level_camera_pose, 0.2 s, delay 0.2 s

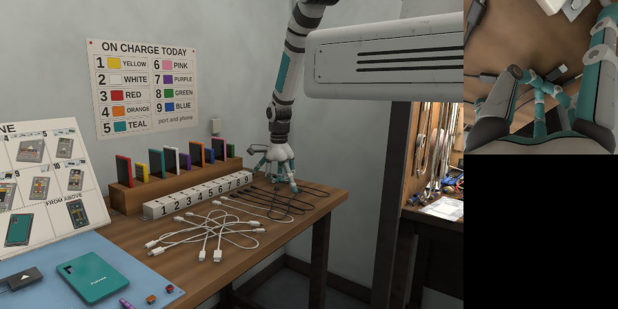R 163 353 1059, 2 100 7, 80 -5 59, 0, tips 0 -8 134, 108 -35 133, 4 5 135, -6 5 134, -113 -37 129. Base. Camera 354, 0 23 97, 100 1 0
R541588515502600507580495559000t500500500i500500500m500500500r500500500l500500500 B500500500

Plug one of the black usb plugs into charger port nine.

R541589514502600506580495559006t500519482i492502506m489486485r513486485l506502505
